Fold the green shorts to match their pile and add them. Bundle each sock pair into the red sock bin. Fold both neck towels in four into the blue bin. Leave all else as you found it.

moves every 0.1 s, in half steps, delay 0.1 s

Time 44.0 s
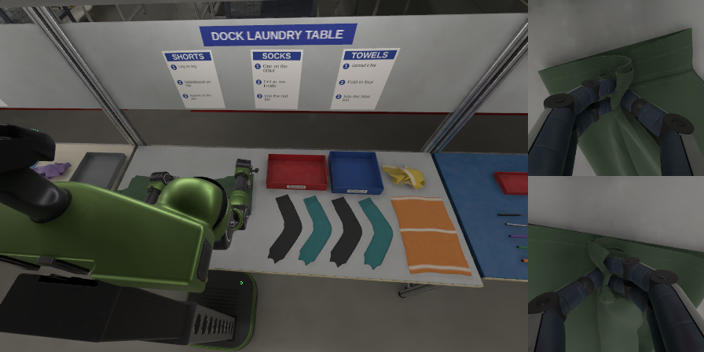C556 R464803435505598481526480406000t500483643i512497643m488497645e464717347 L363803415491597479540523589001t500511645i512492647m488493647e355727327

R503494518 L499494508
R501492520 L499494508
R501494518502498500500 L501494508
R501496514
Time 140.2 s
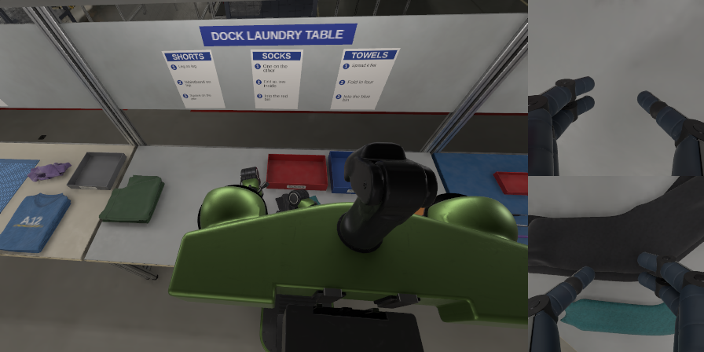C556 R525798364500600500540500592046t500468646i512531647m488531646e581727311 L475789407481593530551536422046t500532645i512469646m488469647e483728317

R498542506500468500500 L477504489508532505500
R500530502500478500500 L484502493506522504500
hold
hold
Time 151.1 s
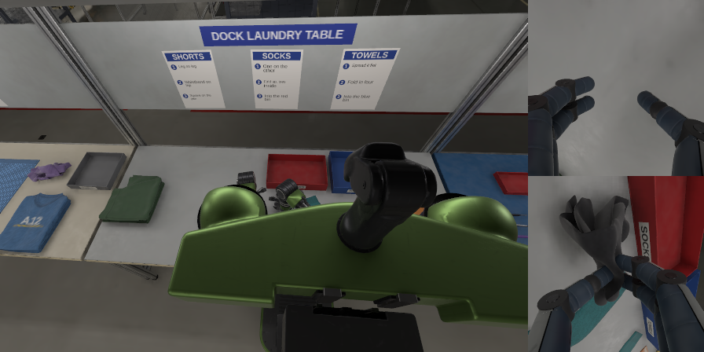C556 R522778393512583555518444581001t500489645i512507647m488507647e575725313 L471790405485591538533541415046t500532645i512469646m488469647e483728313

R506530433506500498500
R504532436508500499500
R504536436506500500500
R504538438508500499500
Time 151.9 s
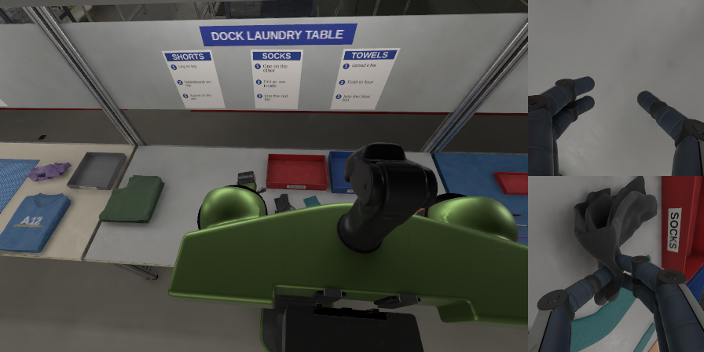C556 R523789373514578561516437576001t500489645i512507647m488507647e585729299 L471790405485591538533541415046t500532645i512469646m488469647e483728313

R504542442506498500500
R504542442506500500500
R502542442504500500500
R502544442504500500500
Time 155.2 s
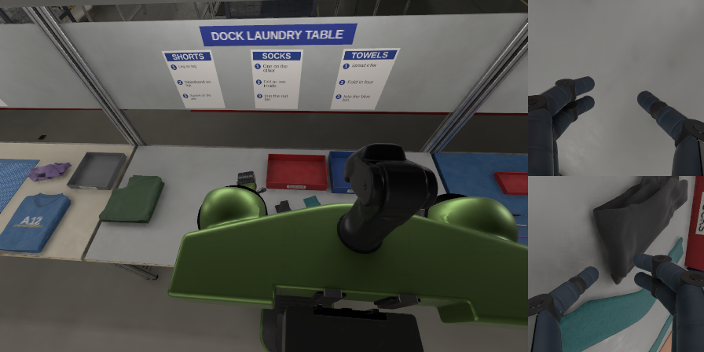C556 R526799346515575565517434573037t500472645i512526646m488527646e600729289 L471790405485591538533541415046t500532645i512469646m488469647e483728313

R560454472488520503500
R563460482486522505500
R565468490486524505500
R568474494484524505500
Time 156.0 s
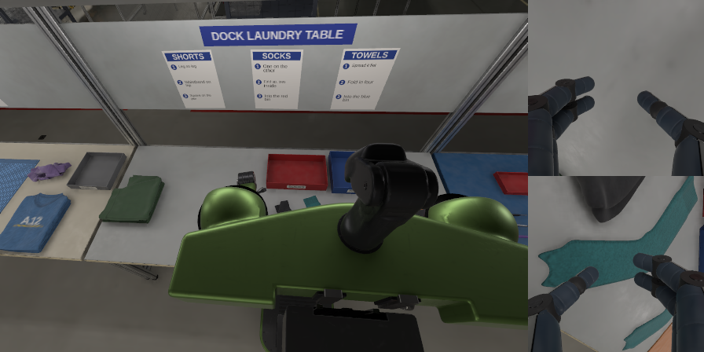C556 R546788341524585546540448576037t500472645i512526646m488527646e612727279 L471790405485591538533541415046t500532645i512469646m488469647e483728313

R579484509483534511500
R583486513483536513500
R585486519483538515500
R588490522483538515500
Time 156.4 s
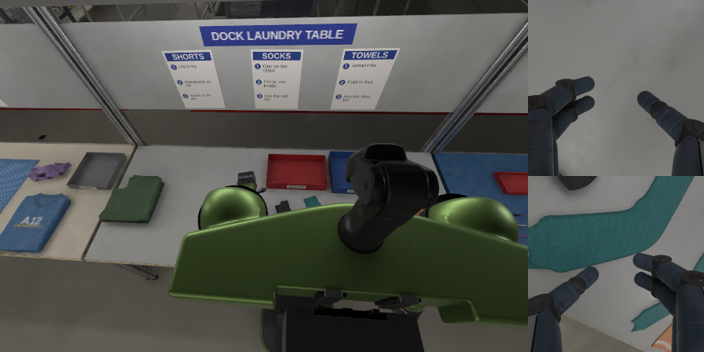C556 R560786342525591533557459571037t500472645i512526646m488527646e611725270 L471790405485591538533541415046t500532645i512469646m488469647e483728313

R590492530483540517500
R588494532483540517500
R566496526489530513500
R537498514
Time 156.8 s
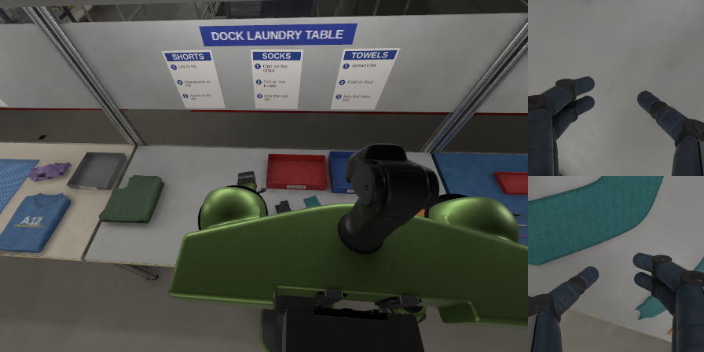C556 R574785347521596518575472560037t500472645i512526646m488527646e602726266 L471790405485591538533541415046t500532645i512469646m488469647e483728313

hold
hold
hold
hold
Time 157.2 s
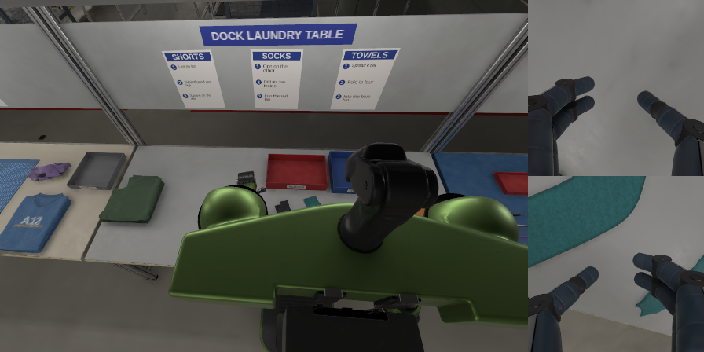C556 R577785348521597516578474557037t500472645i512526646m488527646e601726266 L471790405485591538533541415046t500532645i512469646m488469647e483728313

R500494498 L500494498
R500480498e500482502 L500482498e500482500
R500462498e498464502 L500464498e500464500
R500448498e498450502 L500448498e500448500
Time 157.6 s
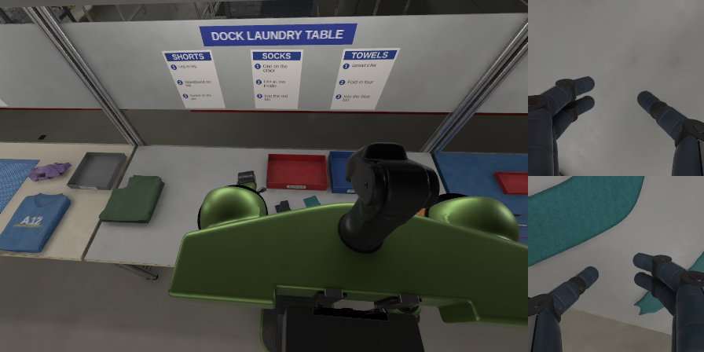C556 R577782348521597516578474557037t500472645i512526646m488527646e601724266 L471787405485591538533541415046t500532645i512469646m488469647e483726313

R502448498e498446502 L500446498e500444500
R502458498e498456502 L500456498e500454500
hold
L500490498500502500500
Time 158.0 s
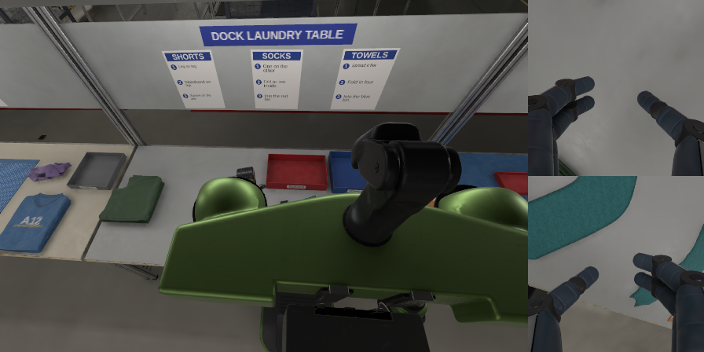C556 R577775348521597516578474557037t500472645i512526646m488527646e601716266 L471780405485591538533541415046t500532645i512469646m488469647e483719313

hold
hold
hold
L537500480t500502500i500498500m500498500
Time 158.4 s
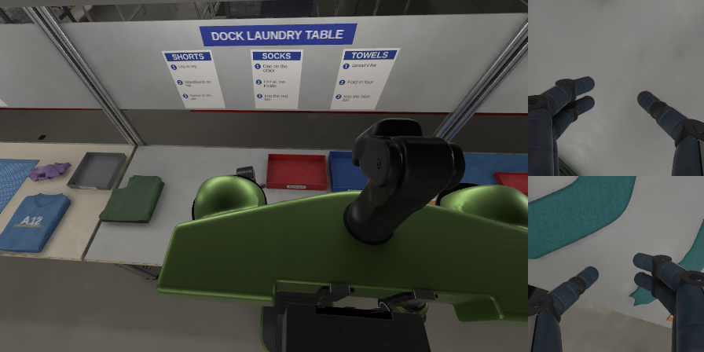C556 R577775348521597516578474557037t500472645i512526646m488527646e601716266 L471780405486591538533541415046t500532645i512469646m488469647e483718313

L574504463496502498500t500508500i500492500m500492500
L601510449494506498500m500492500
L607514447492506497500
L603518449490508497500
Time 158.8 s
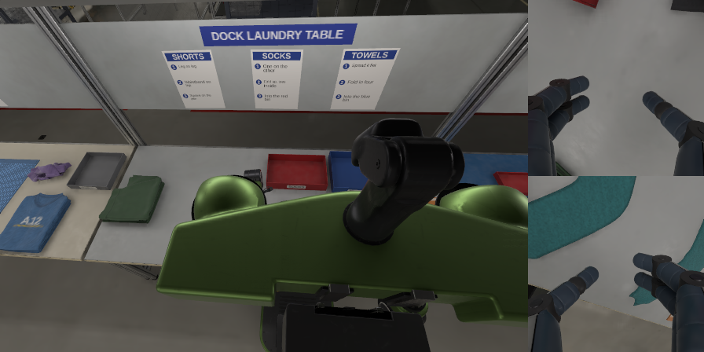C556 R577775348521597516578474557037t500472645i512526646m488527646e601716266 L484781399487592536531538413060t500539645i512462646m488462647e484719308

L597522452488508495500
L591524454488508495500
L585526457486508493500
L582528459486510493500
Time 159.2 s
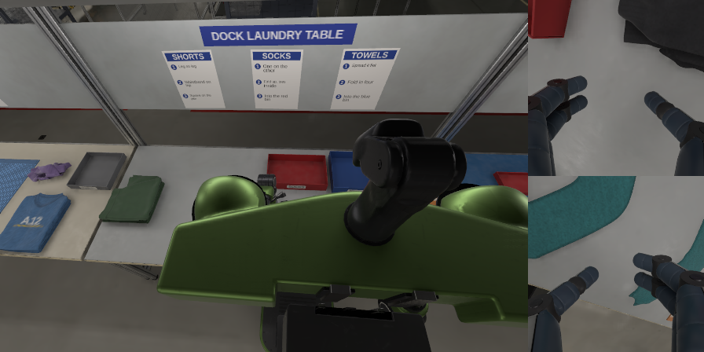C556 R577775348521597516578474557037t500472645i512526646m488527646e601716266 L499785391490595530528532409061t500540645i512461646m488461647e485719306

L576530461484510493500
L572532465482510493500
L566536468480510493500
L564540472478512493500
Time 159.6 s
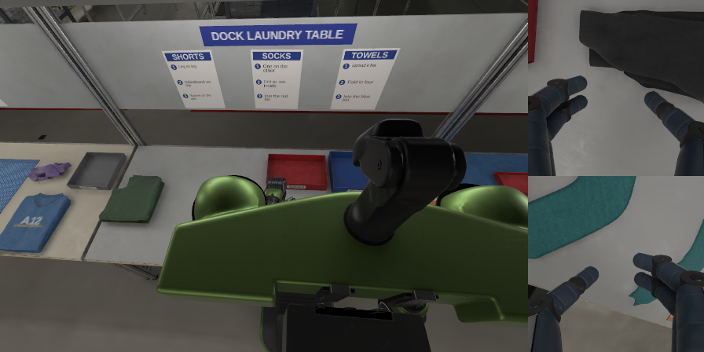C556 R577775348521597516578474557037t500472645i512526646m488527646e601716266 L512791385495598521524522405061t500540645i512461646m488461647e487719309

L558546472476512494500
L547548479476512494500
L533548484478508493500
L519544491480504495500
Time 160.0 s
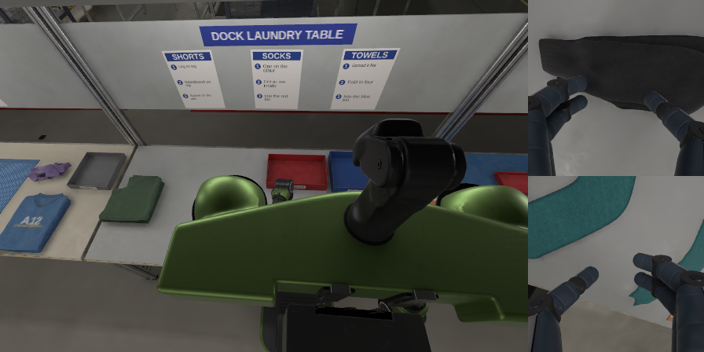C556 R577775348521597516578474557037t500472645i512526646m488527646e601716266 L520799382498600508518508402061t500540645i512461646m488461647e490718316

L512538493484502497500
L504524496
hold
hold
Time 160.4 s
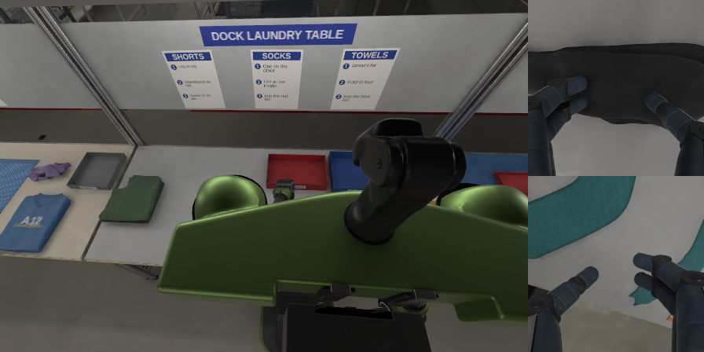C556 R577775348521597516578474557037t500472645i512526646m488527646e601716265 L521804381500600500517501402061t500540645i512461646m488461647e492716322

L500500498
L500500498
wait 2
L500502498
L500506498
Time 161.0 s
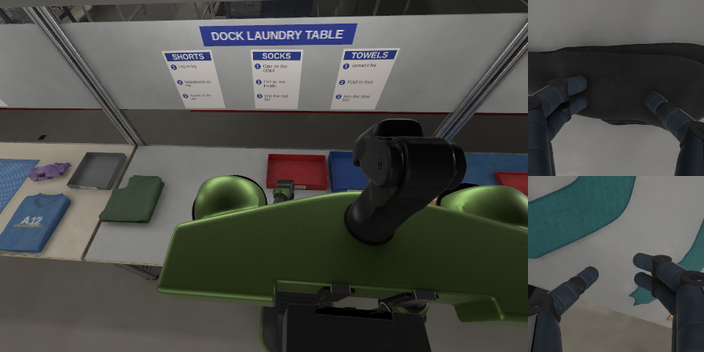C556 R577775348521597516578474557037t500472645i512526646m488527646e601716266 L521804381500600500517500402061t500540645i512461646m488461647e492716322

L500506498
L500506498
L500506498
L500508498
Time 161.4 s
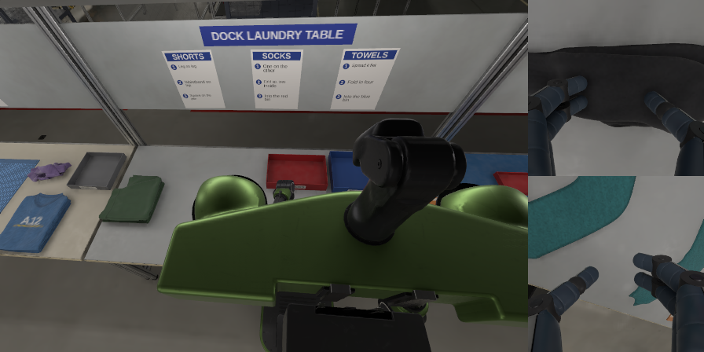C556 R577775348521597516578474557037t500472645i512526646m488527646e601716266 L521805381500600501517501402061t500540645i512461646m488461647e492716322

L500508500
L500508500
L500506500
L498506498
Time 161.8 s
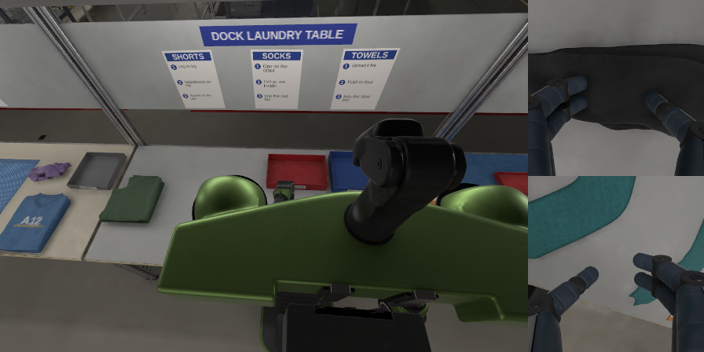C556 R577775348521597516578474557037t500472645i512526646m488527646e601716266 L521806381500600500517500402061t500540645i512461646m488461647e493716323

L498506498
L498506498
L500506498
L500504498
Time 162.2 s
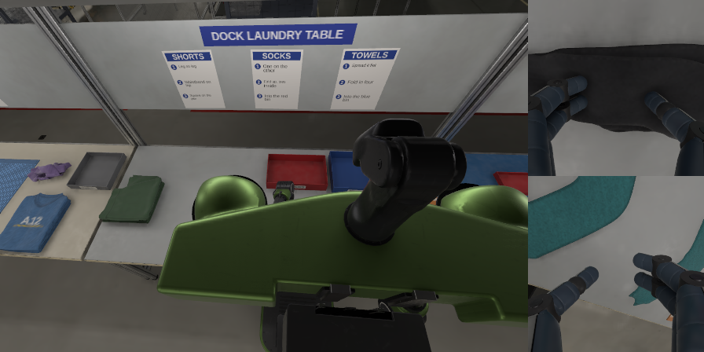C556 R577775348521597516578474557037t500472645i512526646m488527646e601716266 L521807381500600500517500402061t500540645i512461646m488461647e493716324

Lt500500501
Lm500499500
hold
Li500499500
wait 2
Li500500501m500500501
Lt500495500i500505500m500505500
hold
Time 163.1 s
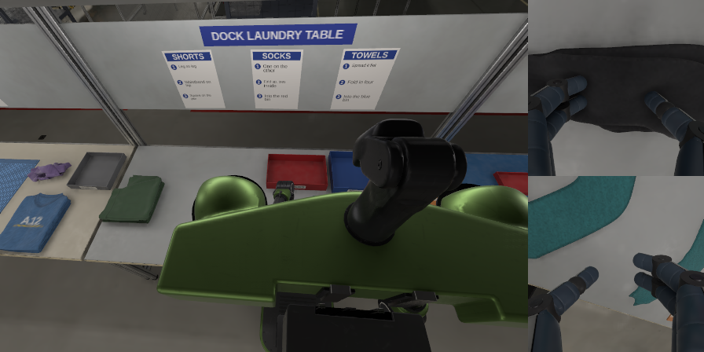C556 R577775348521597516578474557037t500472645i512526646m488527646e601716266 L521807381500600500517500402060t500540646i512462647m488462647e493716324

L500506498t500495500i500505500m500505500
Lt500495500i500505500m500505500
L498504498t500495500i500505500m500505500
Lt500495500i500505500m500505500
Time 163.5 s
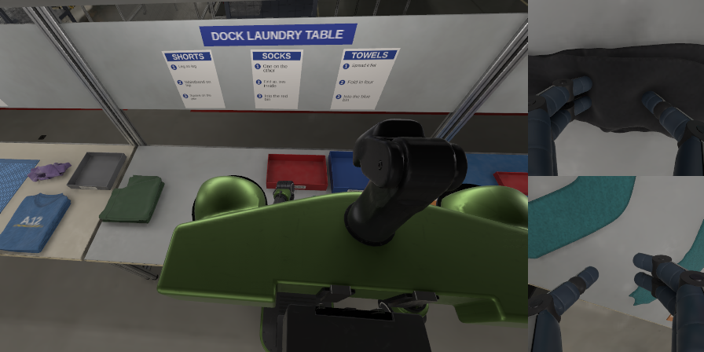C556 R577775348521597516578474557037t500472645i512526646m488527646e601716266 L522807381500600500517500402051t500536646i512468647m488467647e493716324

Lt500495500i500505500m500505500
Lt500495500i500505500m500505500
L498506498t500495500i500505500m500505500
Lt500495500i500505500m500505500
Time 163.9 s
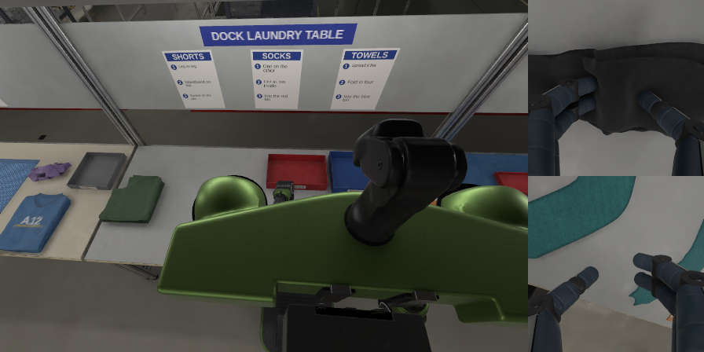C556 R577775348521597516578474557037t500472645i512526646m488527646e601716266 L521807381500600500517500402042t500532645i512473647m488473647e493716324

Lt500495500i500505500m500505500
Lt500495500i500505500m500505500
Lt500495500i500505500m500505500
L500504496t500495500i500505500m500505500
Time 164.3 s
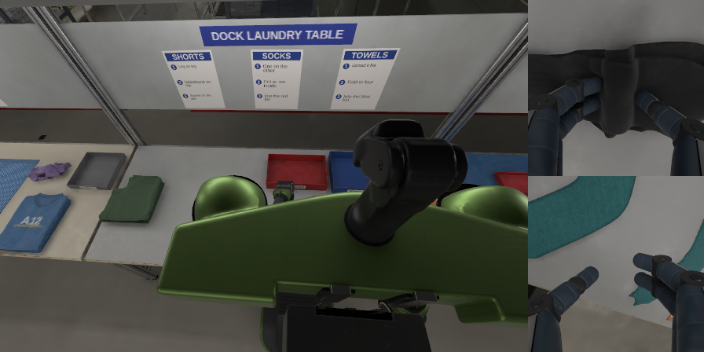C556 R577775348521597516578474557037t500472645i512526646m488527646e601716266 L521807381500600500517500402034t500529645i512478647m488477647e493716324

Lt500495500i500505500m500505500
Lt500495500i500505500m500505500
L498506498t500495500i500505500m500505500
Lt500495500i500506500m500506500
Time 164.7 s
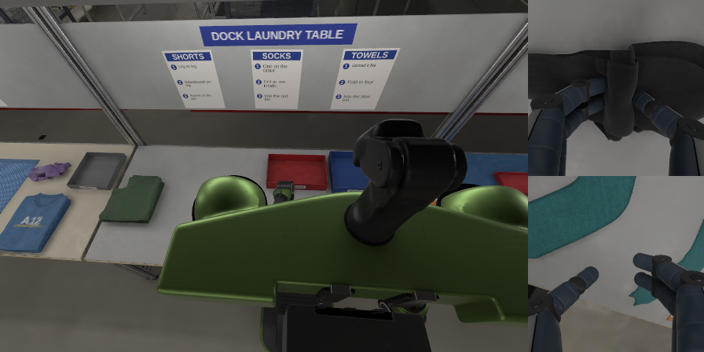C556 R577775348521597516578474557037t500472645i512526646m488527646e601716266 L522807381500600500517500402024t500525645i512484647m488483647e493716324

Li500506500m500506500
Lt500501500i500506499m500506499
L498504498i500506499m500506499
Li500506499m500506499
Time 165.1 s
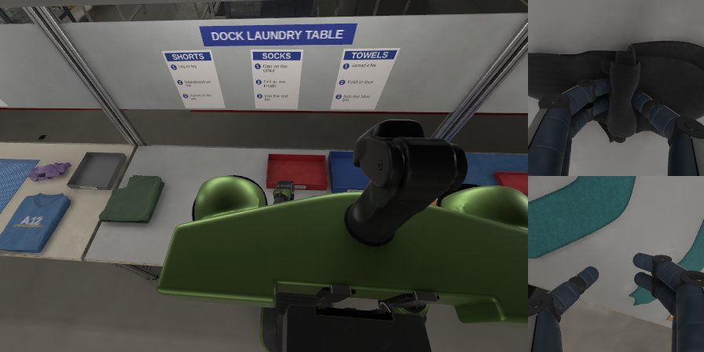C556 R577775348521597516578474557037t500472645i512526646m488527646e601716266 L521807381500600500517500402018t500524645i512490647m488488647e493716324

Li500505500m500505500
L498506496i500505500m500505500
Lt500501501i500505500m500505500
Li500506499m500506499
Li500506499m500506499
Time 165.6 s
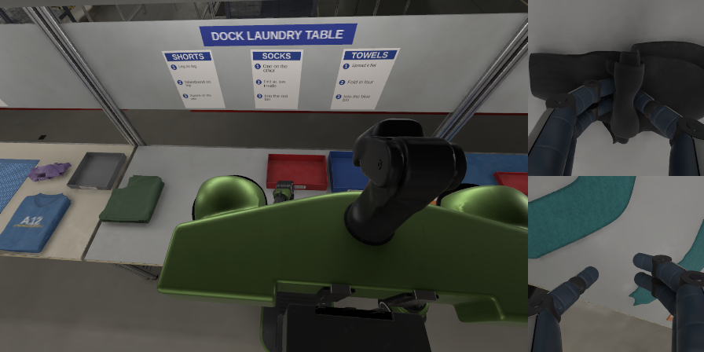C556 R577775348521597516578474557037t500472645i512526646m488527646e601716266 L521807381500600500517500402014t500525645i512495647m488493647e493716324

Lm500507499
Lt500495499i500505498m500505498
Lt500484495i500513494m500512494
Lt500475490i500519489m500518490
Lt500474489i500520488m500519489
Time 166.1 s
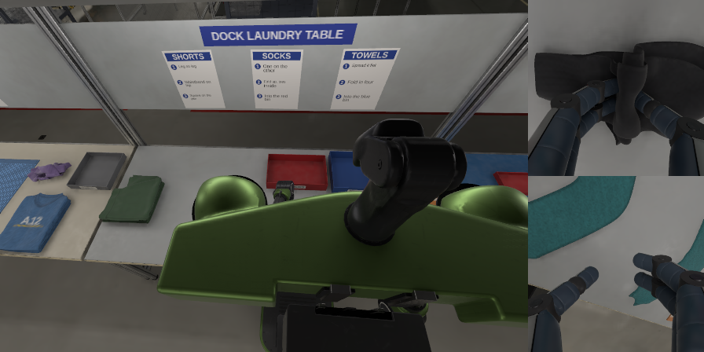C556 R577775348521597516578474557037t500472645i512526646m488527646e601716266 L521807381500600500517500402009t500523645i512498647m488497646e493716324

hold
Li500519489
hold
L500506496
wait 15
L498476496508500501500
L498452496516502501500
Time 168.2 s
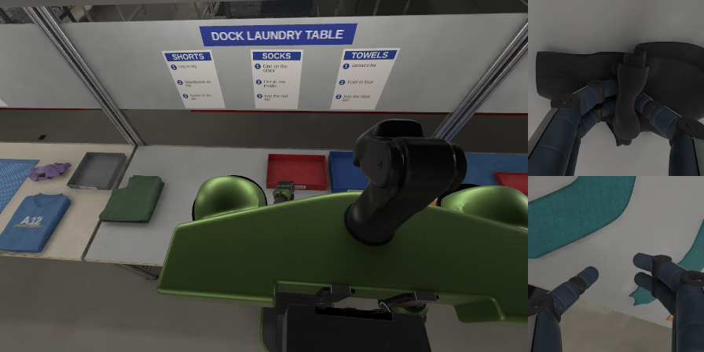C556 R577775348521597516578474557037t500472645i512526646m488527646e601716266 L521807381500600501517501402008t500523644i512498646m488497646e493716324

L498432496522504503500
L498424496524504504500
L496422500526504504500
L496424506526506504500
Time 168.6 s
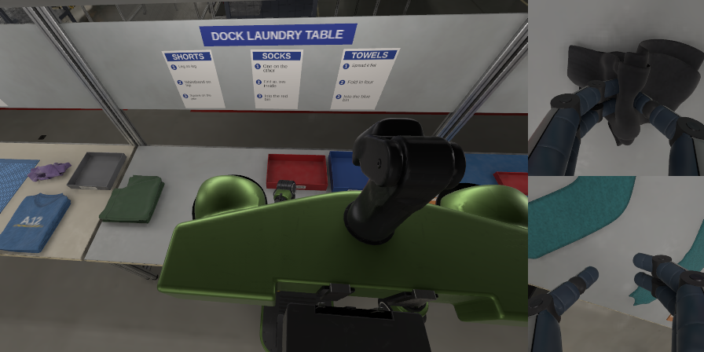C556 R577775348521597516578474557037t500472645i512526646m488527646e601716265 L521796381498599514515514402008t500523644i512498646m488497646e489718312

L497426514528506504500
L497428522528508504500
L498430530530508504500
L496434534530508504500
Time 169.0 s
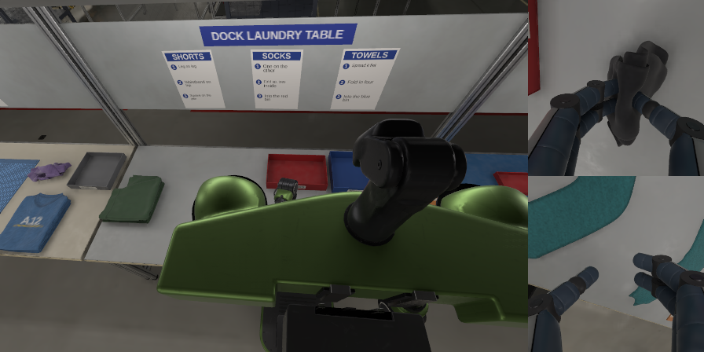C556 R577775348521597516578474557037t500472645i512526646m488527646e601716266 L521784385497596529511530405008t500522644i512497647m488497646e487719306

L496438538530508504500
L497442540528508502500t500477491
L497446546526510502500
L497448554526510502500
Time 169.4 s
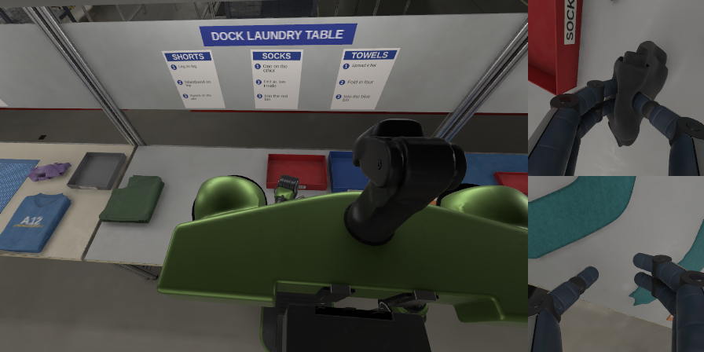C556 R577775348521597516578474557037t500472645i512526646m488527646e601716266 L520774392497590544506544411008t500522644i512497647m488497646e486719304

L498452562524510502500
L498454570524510500500
L497460578522510501500
L497464578522510501500
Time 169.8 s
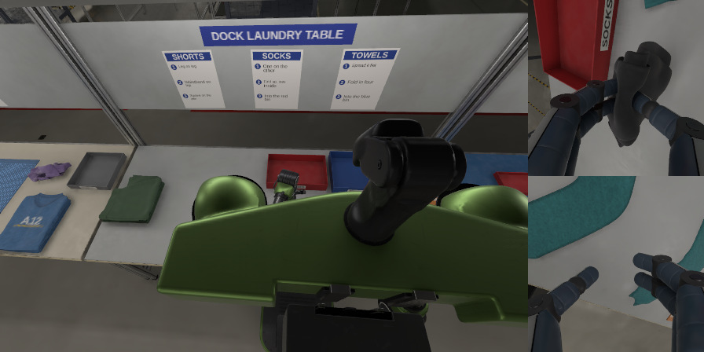C556 R577775348521597516578474557037t500472645i512526646m488527646e601716266 L520767404500583556501556417008t500522644i512497647m488497646e488719308

L498474558516506501500
hold
hold
hold
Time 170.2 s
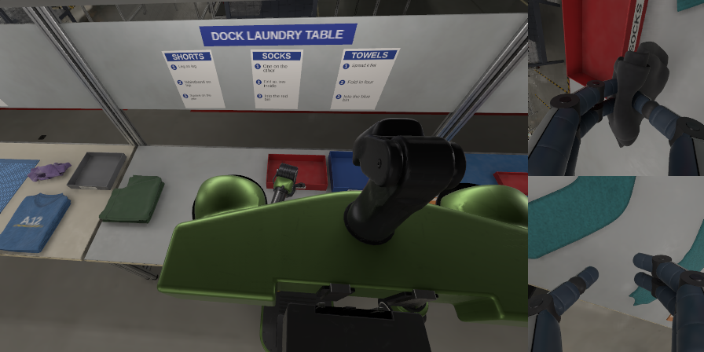C556 R577775348521597516578474557037t500472645i512526646m488527646e601716266 L520763411501579561499561421008t500522644i512497647m488497646e489719311

hold
hold
hold
hold
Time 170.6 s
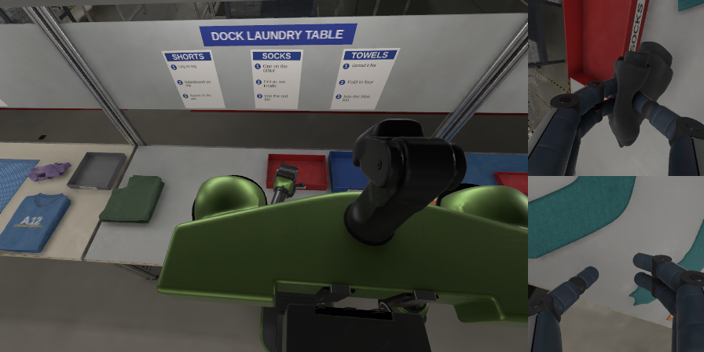C556 R577775348521597516578474557037t500472645i512526646m488527646e601716266 L520763411501579561499561421008t500522644i512497647m488497646e489719311

hold
L498498504502500500500
L498494532504502500500
L496488564508502499500
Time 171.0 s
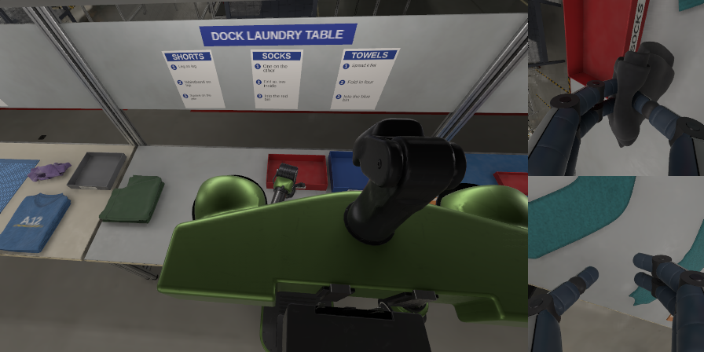C556 R577775348521597516578474557037t500472645i512526646m488527646e601716266 L520763413501579562499562421008t500522644i512497647m488497646e489719312

L494484593510502499500
L494484603510502499500
L495486605508502501500
L497488604508502501500
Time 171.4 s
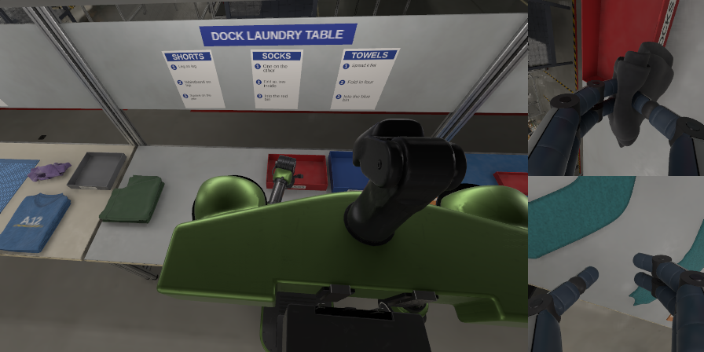C556 R577775348521597516578474557037t500472645i512526646m488527646e601716266 L519761429502576565498565424008t500522644i512497647m488497646e492716324

L496490602508502501500
L497490604508502499500
L499494604508502499500
L501496604506502500500
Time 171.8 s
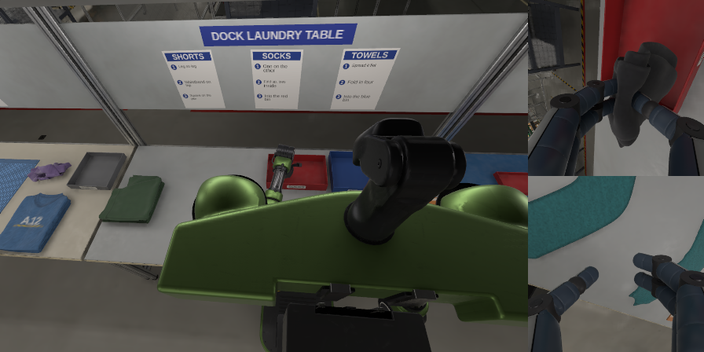C556 R577775348521597516578474557037t500472645i512526646m488527646e601716265 L519760446503573568497568427008t500522644i512497647m488497646e495710338

L501498604506504500500
L501500606506504500500
L501502606506504500500
L502504600504504500500
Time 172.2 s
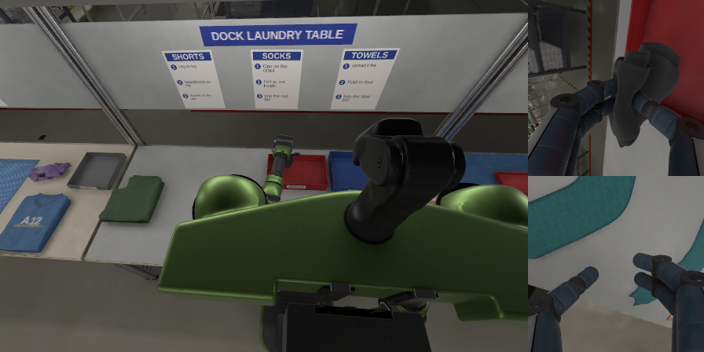C556 R577775348521597516578474557037t500472645i512526646m488527646e601716265 L519761464504571570496570429008t500521644i512497647m488497646e498701353

L500502570502504500500
hold
hold
hold
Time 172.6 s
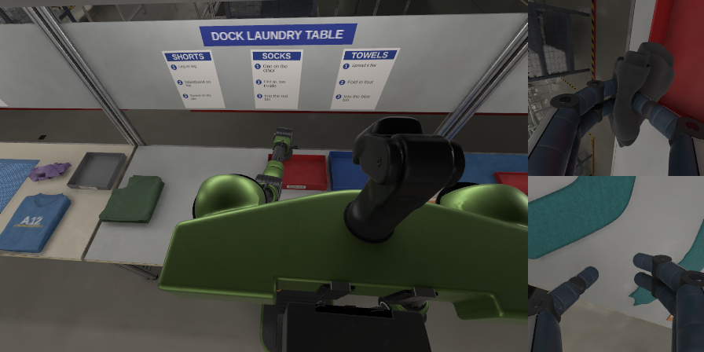C556 R577775348521597516578474557037t500472645i512526646m488527646e601716265 L520761473505571571495571430008t500521644i512497647m488497646e499693363

hold
hold
hold
R498504500 L500502498
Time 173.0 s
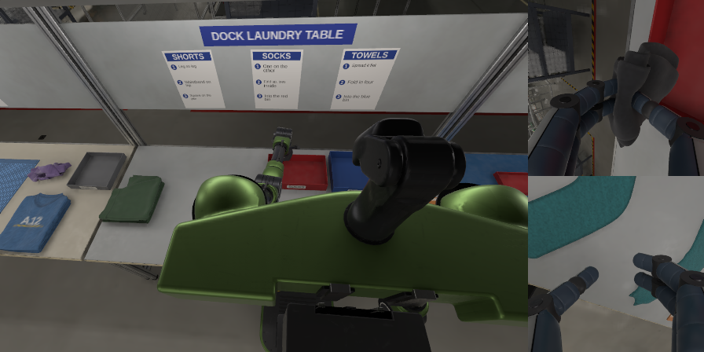C556 R577775348521597516578474557037t500472645i512526646m488527646e601716265 L520761473505571571495571430008t500521644i512497647m488497646e499693363

R498516498e498518504 L500514498e500514502
R500534498e498536504 L500532498e500532502
R500552498e498552502 L500550498e500548502
R500564498e498558502 L500564498e500552504
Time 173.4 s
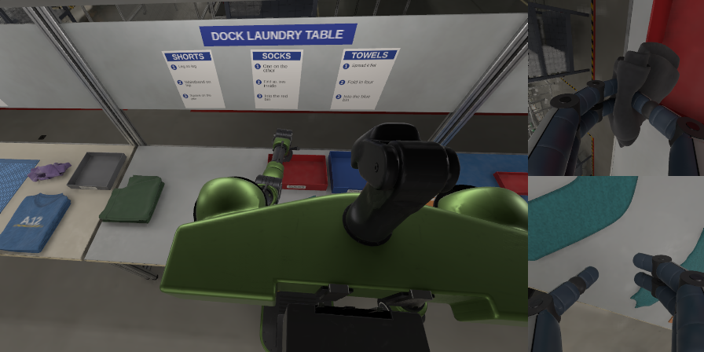C556 R577780348521597516578474557037t500472645i512526646m488527646e601720265 L520766473505571571495571430008t500521644i512497647m488497646e499697363

R500566498e498558504 L500566498e500552504
R500562498e498558502 L500562498e500552504
R500556498e498558502 L500554498e500554502
R500554498e498558502 L500552498e500556502
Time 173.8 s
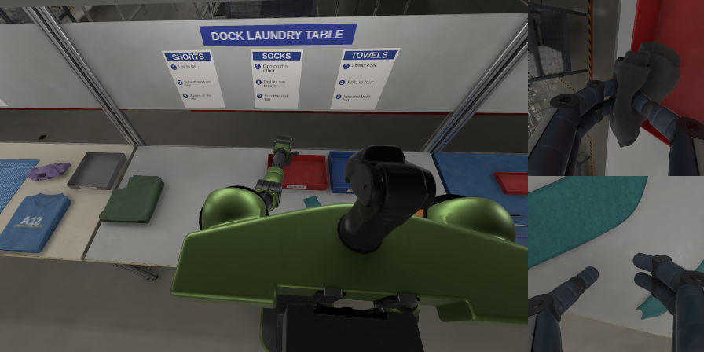C556 R577790348521597516578474557037t500472645i512526646m488527646e601729265 L520776473505571571495571430008t500521644i512497647m488497646e499706364

R500552498e498558504 L498552496e500558500
R498546498e498558504 L498544498e500558498
R498532498e498546504 L498530498e500546498
hold
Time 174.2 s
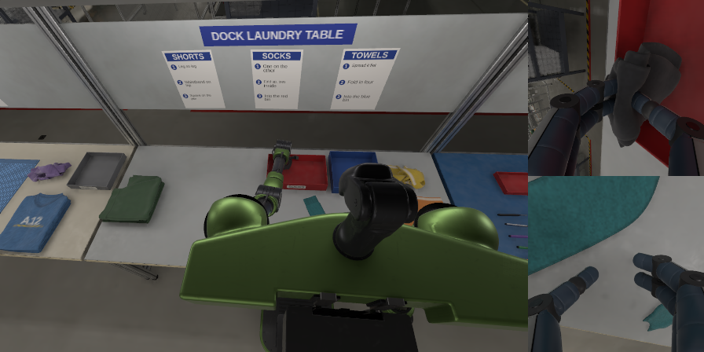C556 R577798348521597516578474557037t500472645i512526646m488527646e601738265 L520784473505570571495571430008t500521644i512497647m488497646e499715363

R500504498
hold
hold
hold
hold
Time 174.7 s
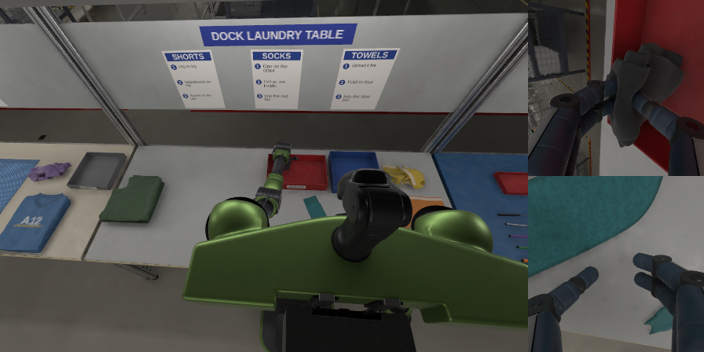C556 R577799348521597516578474557037t500472645i512526646m488527646e601739265 L520785473505571571495571430008t500521644i512497647m488497646e499717363

L499510490496500500500
L499520482492500501500
L498530474488500501500
L498532472486500501500
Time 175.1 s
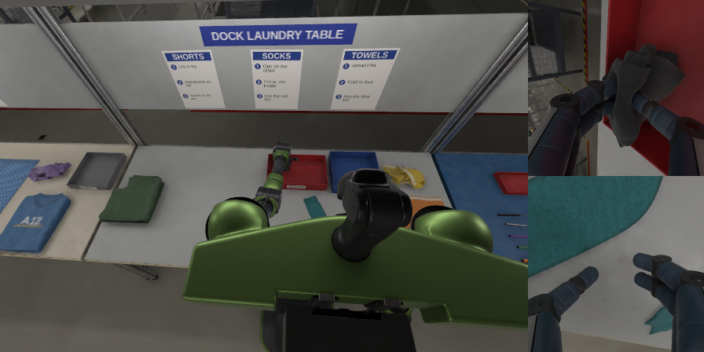C556 R577799348521597516578474557037t500472645i512526646m488527646e601740265 L519788471505573568495568427008t500521644i512497647m488497646e499716363

L498532472486500501500
L498532470488500501500
L498532468488500501500
L498532466488500501500
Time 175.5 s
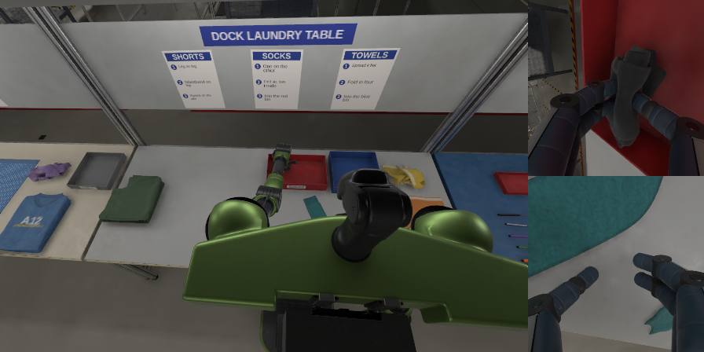C556 R577799348521597516578474557037t500472645i512526646m488527646e601740265 L519793467505578563494563422008t500522644i512497647m488497646e499716364

L498528466488500501500
L498528466488500501500
L498528464488500501500
L498526466490500501500
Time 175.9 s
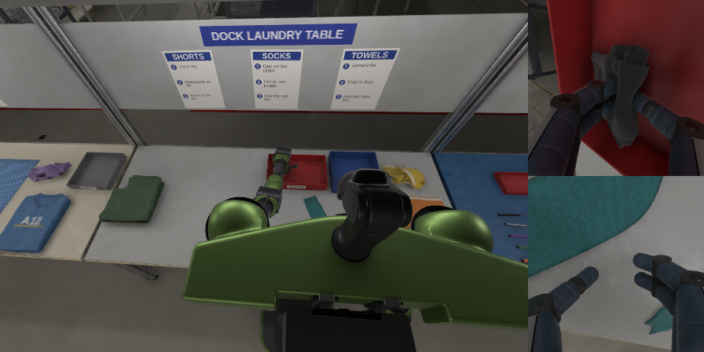C556 R577799348521597516578474557037t500472645i512526646m488527646e601740265 L519798461504582557494557418008t500522644i512497647m488497646e499716363

L496518474
hold
hold
hold
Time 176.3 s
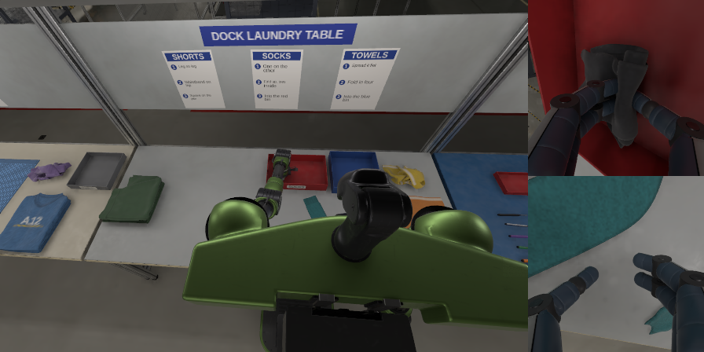C556 R577799348521597516578474557037t500472645i512526646m488527646e601740265 L518801458504584555494555417008t500522644i512497647m488497646e499717362

hold
L500498498
Rt500499500i500501500m500501500 Li500520489m500518490
Lt500485495i500509494m500508495
Lt500499500i500489499m500488500
Rt500499500i500501500 Lt500509501i500480499m500478500
Lt500511502i500479500m500478500
Lt500511502i500478500m500478500
